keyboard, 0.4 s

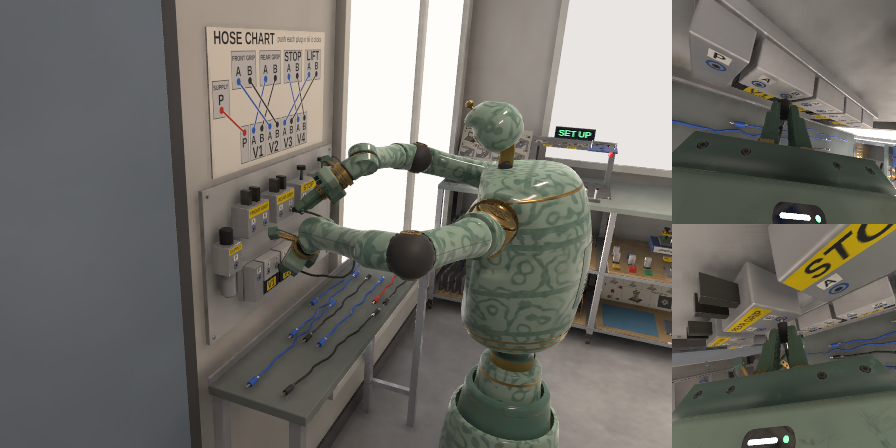R -80 432 1388, -77 61 -18, 32 62 71, 12. L -116 566 1312, -43 66 62, 36 -50 78, 12. Base. Camera 773, 1 32 95, 100 -3 0

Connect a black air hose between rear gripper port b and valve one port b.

R> a5 f1 w2 e1 j1 x12 L> a3 w2 j1 x12
